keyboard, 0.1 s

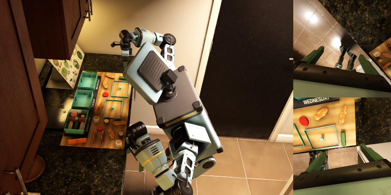R -73 1285 1749, -1 100 -1, -5 1 100, 110. L 17 1238 906, 0 100 0, -50 0 86, 110. Base. Camera 1446, 4 67 74, 100 -6 0

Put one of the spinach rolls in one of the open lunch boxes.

R> a1 f3 w1 e2
